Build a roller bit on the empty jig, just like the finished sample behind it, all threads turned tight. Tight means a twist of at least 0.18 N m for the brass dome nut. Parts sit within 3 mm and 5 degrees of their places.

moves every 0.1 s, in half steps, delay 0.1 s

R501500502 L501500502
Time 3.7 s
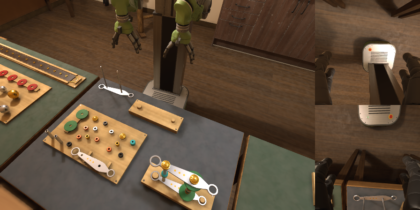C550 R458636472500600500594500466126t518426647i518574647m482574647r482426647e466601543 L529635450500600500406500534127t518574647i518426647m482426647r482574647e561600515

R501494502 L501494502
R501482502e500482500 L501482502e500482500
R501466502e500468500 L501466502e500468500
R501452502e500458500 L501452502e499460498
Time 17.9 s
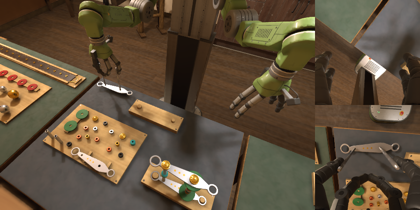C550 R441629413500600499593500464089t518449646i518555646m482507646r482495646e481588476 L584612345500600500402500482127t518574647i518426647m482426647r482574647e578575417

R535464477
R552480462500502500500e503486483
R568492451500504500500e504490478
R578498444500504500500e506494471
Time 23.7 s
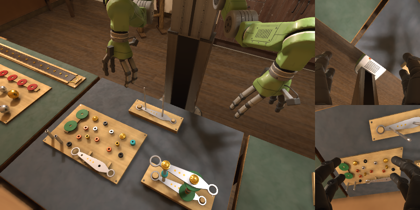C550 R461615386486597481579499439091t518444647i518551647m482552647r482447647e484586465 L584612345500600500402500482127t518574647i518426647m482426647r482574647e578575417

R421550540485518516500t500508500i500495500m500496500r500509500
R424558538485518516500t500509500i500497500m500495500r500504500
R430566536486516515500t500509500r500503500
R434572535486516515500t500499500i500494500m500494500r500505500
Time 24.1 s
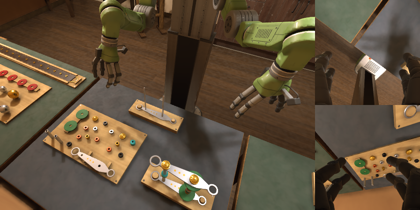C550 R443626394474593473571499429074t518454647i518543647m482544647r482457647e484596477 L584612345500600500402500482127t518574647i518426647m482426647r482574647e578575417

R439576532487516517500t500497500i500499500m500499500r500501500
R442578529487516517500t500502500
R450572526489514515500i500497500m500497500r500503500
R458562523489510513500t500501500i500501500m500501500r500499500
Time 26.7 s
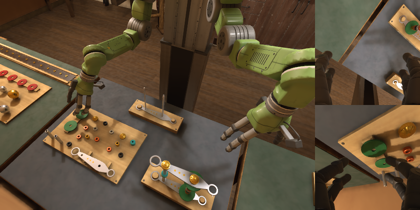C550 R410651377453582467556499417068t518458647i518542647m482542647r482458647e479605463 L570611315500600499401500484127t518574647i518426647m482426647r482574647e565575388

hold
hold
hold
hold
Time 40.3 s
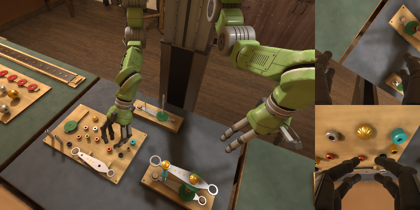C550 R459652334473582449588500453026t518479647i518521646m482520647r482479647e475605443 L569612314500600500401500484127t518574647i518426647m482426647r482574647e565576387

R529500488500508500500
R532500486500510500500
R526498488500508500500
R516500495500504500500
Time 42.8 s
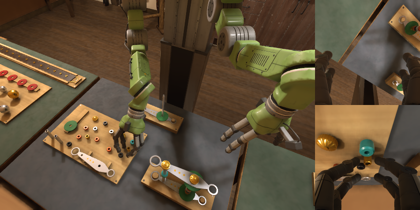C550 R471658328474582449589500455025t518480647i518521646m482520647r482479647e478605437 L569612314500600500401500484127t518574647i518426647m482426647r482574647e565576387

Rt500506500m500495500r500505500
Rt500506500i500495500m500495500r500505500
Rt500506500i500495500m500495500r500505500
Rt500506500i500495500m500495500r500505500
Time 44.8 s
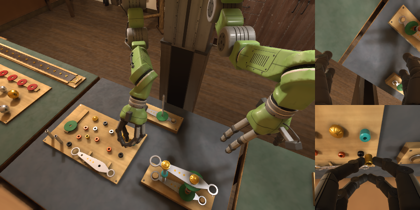C550 R474644332475582448589500455010t518489646i518515646m482506646r482494646e478604439 L569612314500600500401500484127t518574647i518426647m482426647r482574647e565576387

R533412540
R533414540
R538418544
R543424550
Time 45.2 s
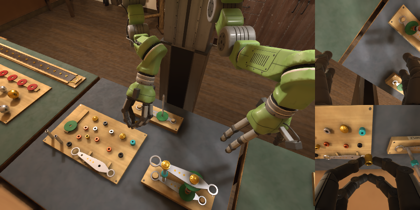C550 R481625340475582448589499455010t518489646i518515646m482506646r482494646e479602442 L569612314500600500401500484127t518574647i518426647m482426647r482574647e565576387

R549440558
R555460566
R561480571501502502500
R563496573
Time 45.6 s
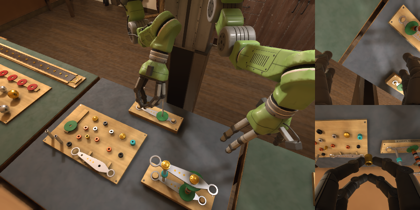C550 R493614353474582448589500455010t518489646i518515646m482506646r482494646e480599446 L569612314500600500401500484127t518574647i518426647m482426647r482574647e565576387

R556502568
R546504558
R533506540
R521504524
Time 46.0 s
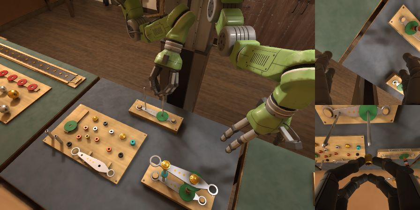C550 R504615366473581448589500455010t518489646i518515646m482506646r482494646e479599452 L569612314500600500401500484127t518574647i518426647m482426647r482574647e565576387

R510502513
R502500506
hold
hold
R498508504
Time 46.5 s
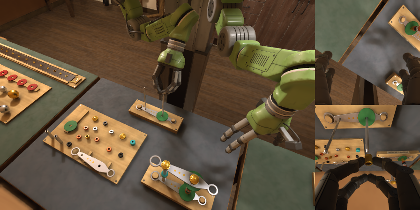C550 R506615368473582449589501455010t518489646i518515646m482506646r482494646e479599453 L569612314500600500401500484127t518574647i518426647m482426647r482574647e565576387

R495520504
R495524504
R498528504
R500546503
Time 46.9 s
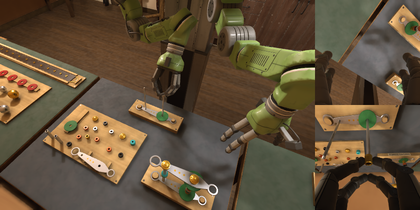C550 R505620368473582449589500455010t518489646i518515646m482506646r482494646e478600454 L569612314500600500401500484127t518574647i518426647m482426647r482574647e565576387

R500566503
R500586503
R500598503
R498594504
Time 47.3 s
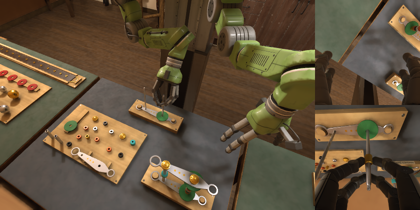C550 R505636368473582449589501454010t518489646i518515646m482506646r482494646e476604457 L569612314500600500401500484127t518574647i518426647m482426647r482574647e565576387

R500580503
R501558504
R501534504t500506497i500490496m500492496r500508496
R498516504t500502499i500496499m500497499r500503499
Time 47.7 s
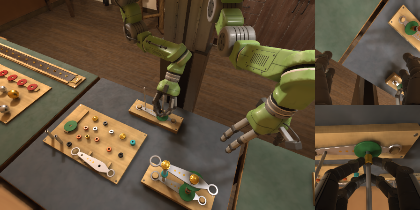C550 R505652368473582449589501454010t518489646i518515646m482506646r482494646e474607459 L569612314500600500401500484127t518574647i518426647m482426647r482574647e565576387

Rt500499500i500501500m500501500r500499500
Rt500499500i500502500m500501500r500499500
R500498503t500498500i500502500m500502500r500498500
Rt500498500i500502500m500502500r500498500
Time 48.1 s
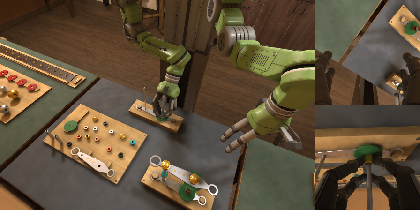C550 R505653368473582449589501455014t518487647i518517646m482507646r482493646e474607460 L569612314500600500401500484127t518574647i518426647m482426647r482574647e565576387

Rt500495500i500505500m500507500r500493500
Rt500493500i500507500m500512500r500488500
Ri500505500
Ri500501500m500508501
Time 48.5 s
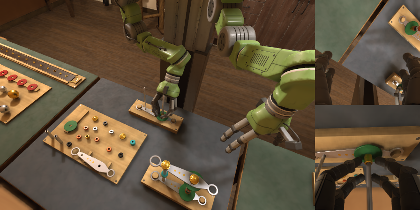C550 R505653368473582449589500455025t518482647i518522646m482515646r482485646e474607460 L569612314500600500401500484127t518574647i518426647m482426647r482574647e565576387

Ri500498500r500496501
Rt500499500
hold
hold
R500484503t500498500i500502500m500502500r500498500
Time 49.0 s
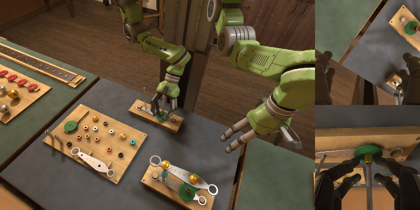C550 R505653368473582449589501455026t518479647i518521646m482521647r482479647e474607460 L569612314500600500401500484127t518574647i518426647m482426647r482574647e565576387

R500464503
R500436503m500502500
R500412503
R500400503500498500500
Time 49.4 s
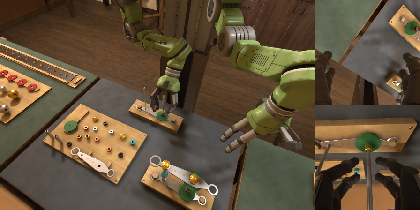C550 R505642368474582449589500455030t518477647i518523646m482522647r482477647e474606459 L569612314500600500401500484127t518574647i518426647m482426647r482574647e565576387

R500398503
R500400500
R497404500500500500500
R488422494
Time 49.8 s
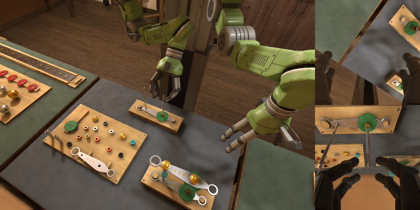C550 R505621368475582448590500456030t518477647i518523646m482523647r482477647e477602456 L569612314500600500401500484127t518574647i518426647m482426647r482574647e565576387

R476444485
R454468469500498500500e503484488
R433486455e498492491
R422496446e499500486
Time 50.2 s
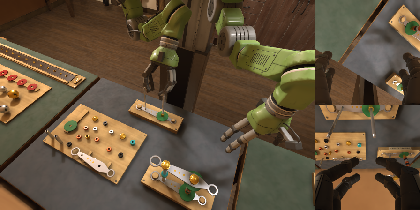C550 R496611361476582449590500457030t518477647i518523646m482523647r482477647e479598451 L569612314500600500401500484127t518574647i518426647m482426647r482574647e565575387

R418500444498500501500e499504478
R417500443
R419502446498498501500
R428518451
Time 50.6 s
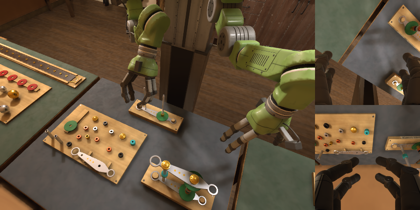C550 R480611350476582449590500457030t518477647i518523646m482523647r482477647e479598447 L569612314500600500401500484127t518574647i518426647m482426647r482574647e565576387

R440540460
R449562466
R454578469498498501500
R456586471
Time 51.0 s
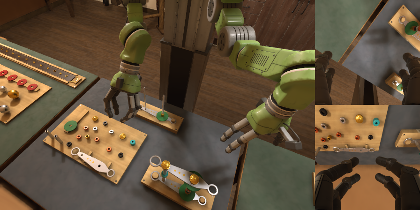C550 R466623339476582448591501458030t518477647i518523646m482523647r482477647e476602443 L569612314500600500401500484127t518574647i518426647m482426647r482574647e565576387

R456588471
R456590471497498500500
R458588471
R464576475
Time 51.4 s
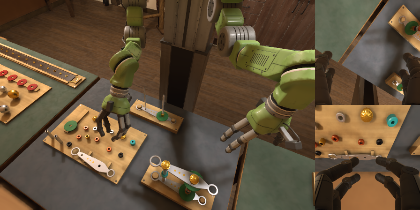C550 R457642332477582448591500459030t518477647i518523646m482523647r482477647e475604441 L569612314500600500401500484127t518574647i518426647m482426647r482574647e565576387

R470564480
R479544488
R488528494
R494514499500498500500
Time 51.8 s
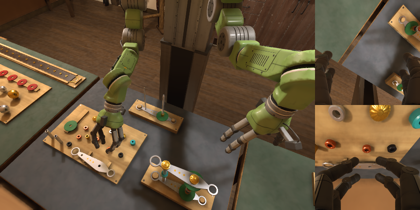C550 R452652329477582447591500459030t518477647i518523646m482523647r482477647e474605439 L569612314500600500401500484127t518574647i518426647m482426647r482574647e565576387

hold
hold
R501498502
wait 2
R498512501
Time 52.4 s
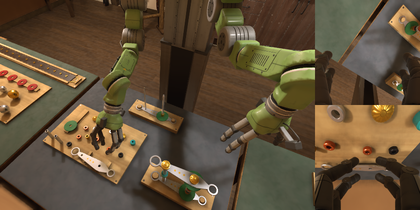C550 R451653329477582447592500460030t518477647i518523646m482523647r482477647e473605438 L569612314500600500401500484127t518574647i518426647m482426647r482574647e565576387

R500524500
R500526500
R498520501
R500512503
